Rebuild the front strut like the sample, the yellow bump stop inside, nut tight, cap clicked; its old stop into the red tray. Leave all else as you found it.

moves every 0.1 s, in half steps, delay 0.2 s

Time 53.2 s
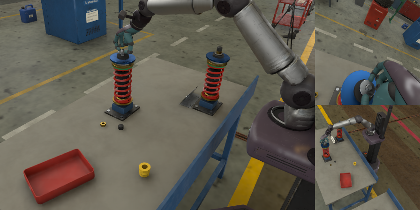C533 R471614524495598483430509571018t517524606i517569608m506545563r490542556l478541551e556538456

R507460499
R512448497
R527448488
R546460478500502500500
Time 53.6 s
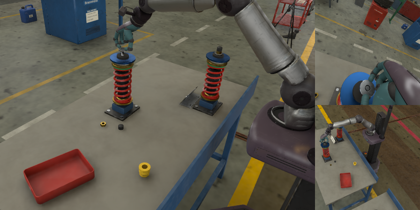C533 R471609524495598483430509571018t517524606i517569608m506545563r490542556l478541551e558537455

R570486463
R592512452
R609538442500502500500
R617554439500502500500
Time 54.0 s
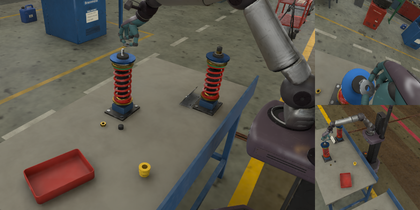C533 R480605519494598483431508572018t517524606i517569608m506545563r490542556l478541551e565529450

R618564437500504500500
R615572440
R599584447
R579598458
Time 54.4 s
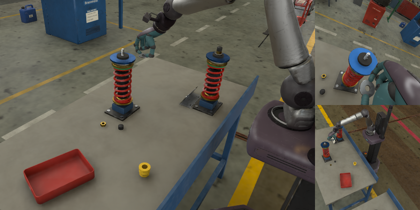C533 R498614510494598483432508573018t517524606i517569608m506545563r490542556l478541551e576520445

R553616473
R532630485
R518642493
R510648496
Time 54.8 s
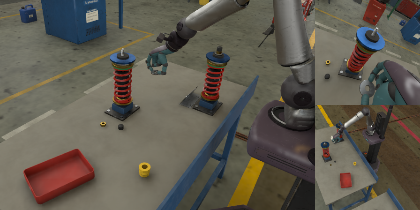C533 R507632504494598483432508573018t517524606i517569608m506545563r490542556l478541551e578520449

R505650498500502500500
R504650500
R503650499
R503648499e487610638
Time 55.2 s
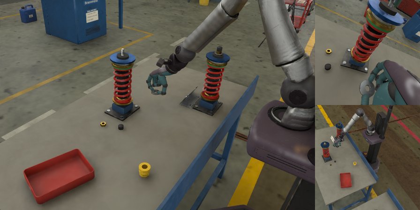C533 R508655504495598483433509573018t517524606i517569608m506545563r490542556l478541551e573529467

R501640498e489614623
R503628499e490612605
R503604499e489594576
R503578499e492576553
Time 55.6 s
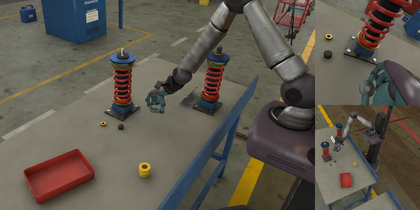C533 R509678504495598483433509573018t517524607i517569608m506545563r490542556l478541551e570546486

R501550498e494548530
R502528501t500504499i501494498r500501499e498530519
Rt500501500i500498500r500501500e497514507
R503504499t500499500i500501500r500499500
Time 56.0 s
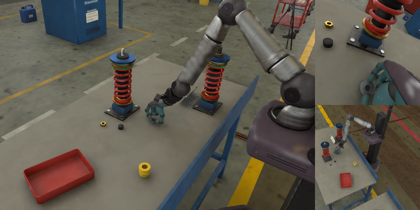C533 R508689504494598483433509574018t517524607i517569608m506545563r490542556l478541551e569556493

Rt500497500i500504500r500499500
Rt500497500
hold
hold
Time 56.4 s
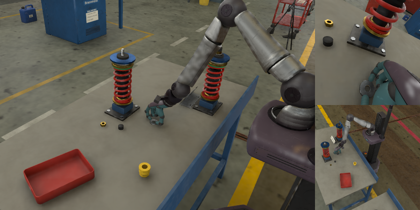C533 R509689504494598483433508574022t517521607i517572607m506545563r490541556l478541551e569556493

Ri499501500
Ri499502500
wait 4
R500500500i500500501
hold
hold
hold
R501482498
R501464498
R500446500m500500501r500500501l500500501
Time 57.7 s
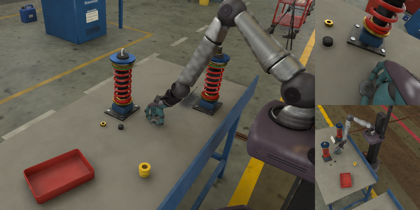C533 R508689504494598483433508574024t517520607i517573608m506545563r490541556l478541551e569556493

R501444498m500499505r500499502l500499503
R500458500t500500499m500498507r500499506
R502476501i500500499m500498508r500499504l501498505
Rm500500506r500500503l500499504
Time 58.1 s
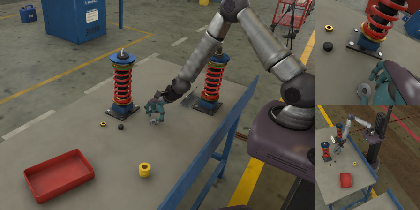C533 R508682504494598483433508574024t517520607i516574608m506544565r490541558l478541552e570549489

R503496499m500501504r500500502l500500502
Rm500501503r500500502l500500502
Rr500500502
Ri500500501r500500502
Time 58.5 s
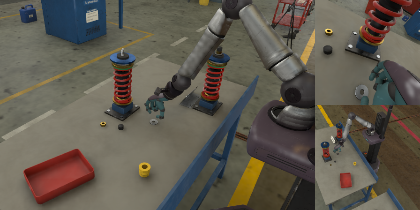C533 R508680504494598483433509574023t517520606i516574607m506543574r490540563l478540557e570548488

Rt500498504i500503506m500500504l501500501
Rt501490513i501513515m499505522
Rt500479517i503524516m499523542r500500501l501500501
Rt499472513i506526510m500554545r500500501
Rt499477504i506518502m501553528r500500501l500500501
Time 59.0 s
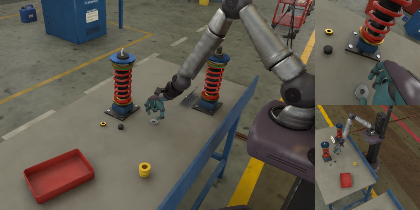C533 R508680504494598483433509574042t518511619i517588622m505548597r490540565l479539558e570548488

Rt498488499i505508499m502541508r500500501
Rt499496499m501518500
hold
hold
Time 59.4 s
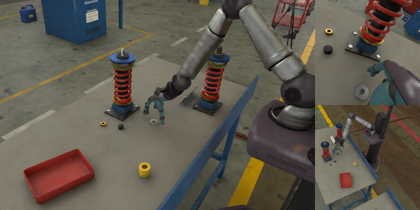C533 R508680504494598483433509574096t516489623i523603625m506604625r490540566l479539559e570548488

hold
R502490501
R502476501
R502452501
R501428498
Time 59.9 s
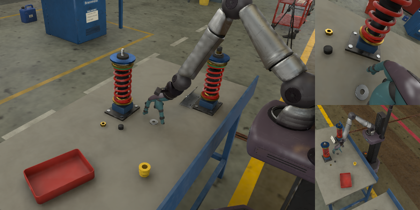C533 R508680504494598483433509574096t515488623i524603625m507606625r490540566l479539559e570547487

R501400498
R501378498
R503362499
R502354501
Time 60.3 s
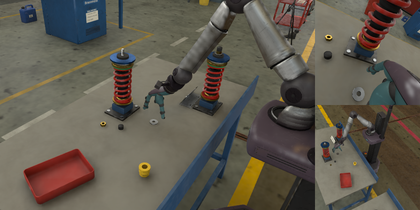C533 R508669504494598483433508574096t515488623i524603625m507606625r490540566l479539559e572536477

R502352501
R501352498
R501352498
R503352499
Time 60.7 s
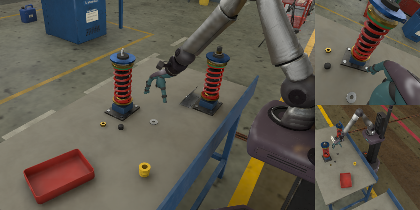C533 R508646504494598483433508574096t515488623i524603625m507606625r490540566l479539559e575523456

R501352503
R498358506500498500500t500505501i500495500m500494500
R484370513503496499500t499511501i500489500m500488500
R465388520505492498500t499514501m500488500
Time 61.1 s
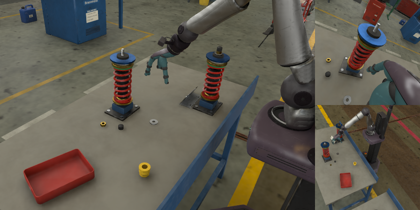C533 R508623504494598483433508574096t516488623i524603625m507606625r490540566l479539559e581517442

R440412533508488497500t500513500m500488500
R416434545512484497500t500505500i500499499m500495500
R398452556514480497500t500504500i500495500m500495500
R385466562516476498500t500506500i500496500m500498500e416554540
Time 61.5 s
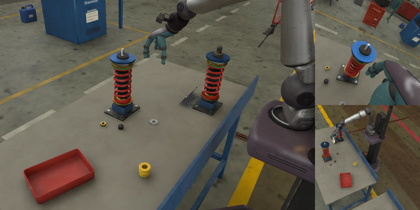C533 R502606507496599486430507571073t515504624i524592625m506591625r490540566l479539559e580517440

R384476564516476498500t501516500i500492501m500494500r500500498l500500498
R388488559516478498500t500505500i500497500m500497500r499500500l500499500
R403510550513482499500t500496500i501500500m500499500r500500501
R424534540511484500500i500502500m500502500r500500501l500500501
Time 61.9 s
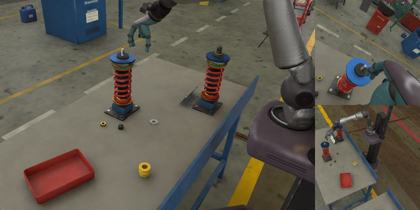C533 R484601517499600494422503562058t516513625i524586626m506586625r490540565l479539559e567526447

R450558526508490501500i500502500
R471570516506494502500
R488566508
R497556503
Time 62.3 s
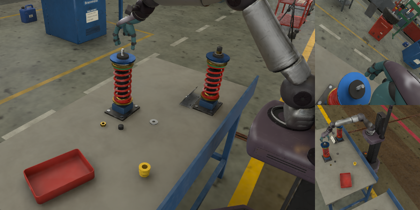C533 R472606524500600500417500555065t515507625i524587626m506587625r490540566l478539559e559534453

R501538503
R502522501
hold
R503502499
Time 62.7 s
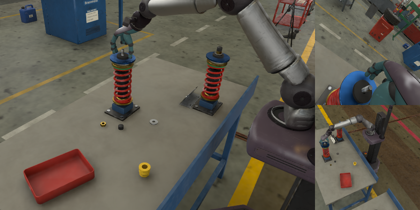C533 R470615524499600500416499555066t515507625i524587626m506587625r490540566l478539559e557536454

Rt500506500i500495500m500494500
Rt500512500i500489500m500488500
Ri500489500m500488500
Rt500511500i500488500m500488500
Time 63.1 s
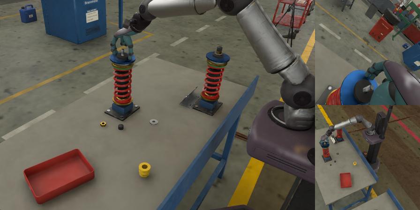C533 R470615524499600500416499555057t515510625i524583626m506583625r490540566l478539559e557536454

Rt500506500i500488500m500492500
Rt501510499i499496499m500495499r500500499l501500499
Rt502523496i499492498m500491497r500500497l501500497
Rt503533491i498488496m499487495
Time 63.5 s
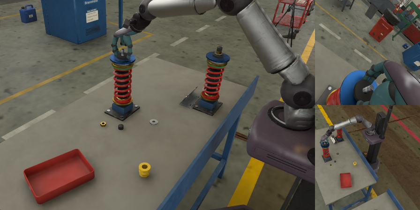C533 R470615524499600500417499555045t515514625i524574626m506575626r490540566l478539559e557536454

Rt502531492r500500497
Rt502533491i498483497m499483495r500500497l501501498
Ri498482496l501501498
Rr500500497l500501498
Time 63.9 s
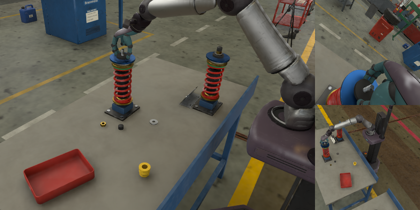C533 R470615524499600500416499555043t516517624i524576625m506576625r490540562l479539556e557536454

hold
Rr500501497l500500498
hold
Rr500501498l500501498
R504500500
R504496500r500501498l500501498
R504488500
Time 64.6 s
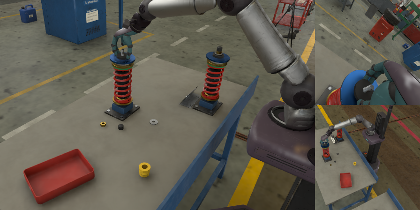C533 R470615524499600500417499555043t515517625i523575625m505575625r490541557l478541552e557536454

R502478501
R502466501t501525494i499487497m501487496r499501499
R502458501t501526494i499486498m501486496
R503452499t501530492i499485497m500484495
R504448500t502533491i498483497m499483495r500501500
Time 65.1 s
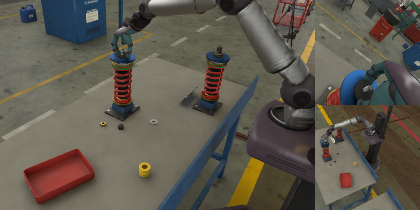C533 R470613524499600500416499555044t515516625i524575625m506575625r490542556l478541551e558535454

R504440502
R506432507
R514432519500502500500i498483496
R525442533500506500500
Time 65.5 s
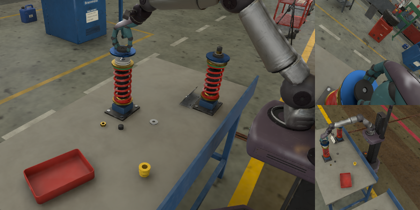C533 R470605524499600500416499555043t514517625i524575626m506575626r490543556l478541551e560534453

R539468556500510500500
R553494575500514500500
R564522595500518500500e500514537
R573542605500522500500
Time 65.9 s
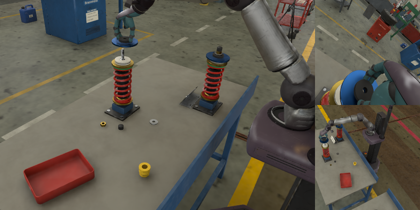C533 R474597530499600501418499558043t514517625i524574626m506575626r490543556l478541551e562533455

R577554611500522500500
R578558614500522500500
R573562609500522500500
R568568601500520500500
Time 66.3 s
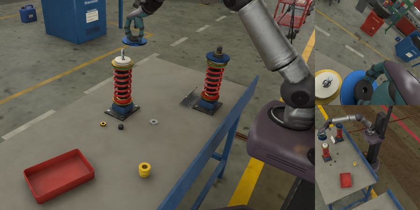C533 R484603546500600500425499566043t514517625i524574626m506575626r490543556l478541551e562536463

R556582583502516501500t504533491m500483494
R545596563502512501500
R531616539
R517628520500506500500
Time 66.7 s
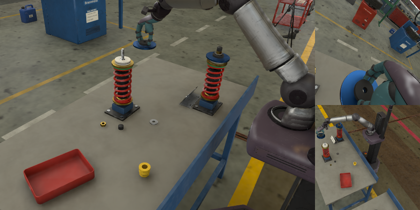C533 R494615562500600500432499574043t514517625i524574626m506575625r490543556l478541551e562542471

R508640508e477558534
R504644502e477562534
R503646499e478568536
R503646499e482572542
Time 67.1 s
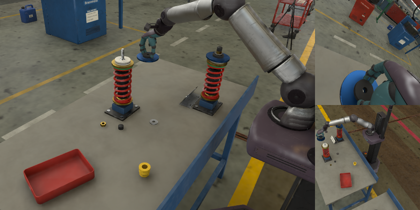C533 R497636565500600500435500576043t514516625i524574626m506575625r490543556l478541551e559550477

R503648497e484578543
R502646496e486582544
R503636499e489584541
R503622499e491580535
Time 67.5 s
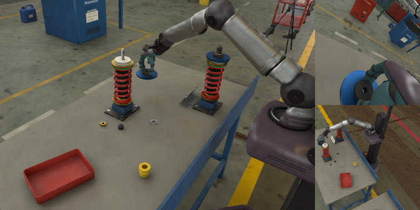C533 R497659565500600500435500576043t514516625i524574626m506575625r490543556l478541551e556561484

R503598499e493570527
R503572499e496554520
R501544498e496538514
R501524498t503526494i499487497m500487496e497524507
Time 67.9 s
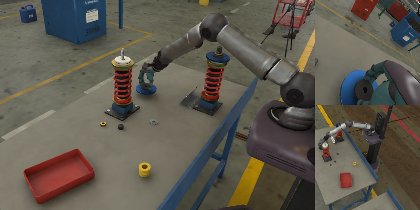C533 R497678565500600500435500576043t514516625i524574626m506575625r490543556l478541551e555572489

R501510498t501509499i500496499m500496499e500512504
Rt500499500i500501500m500501500e499506502
Rt500497500i500503500m500503500
Rt500495500i499505500m500505500
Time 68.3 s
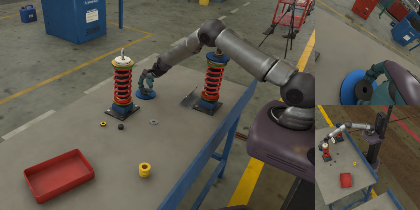C533 R497683565500600500435500576045t515516625i524575626m506575625r490543556l478541551e555574490

Rt500491500i499511500m500511500r500498504l500500503
Ri500508500m500507500r500499503l500499503
Rt500495500r500498507l501498506
Rt500501500m500501500r500500504l500499503
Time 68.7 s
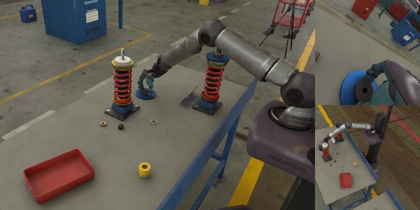C533 R497683565500600500435500576060t515509625i523583626m506583626r490542558l478541552e555575490

Ri500499500r500500504
R503498499r500500502l500500502
R503496499t501502500m500499500r500499503l501499503
Rt501512499i499495500m500493499r500499501l501499502
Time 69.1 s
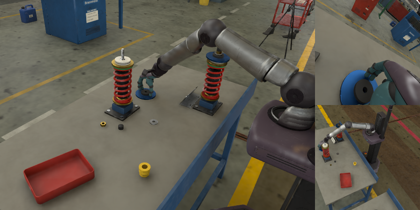C533 R497683565500600501435500576063t515508625i524585626m506585625r490541564l478540557e555574490

R503494499t502522497i499490499m500488498r500500497l501500498
Rt500498500i500501500m500501500r500500501l500500501
Rm500506501
Rt499488500i501506500m500507501r500500502l500500502
Rt500495500i500502500m500503500r500500501l500500501
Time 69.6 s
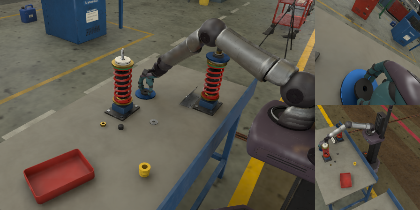C533 R497683565500600500435500576050t516516624i523581626m506581625r490540564l479539558e555574490

Rt500499500
Rm500499500
Rt500501500
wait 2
R500488500t500488500i500512500m500513500
R500474500
R501450498e499470487
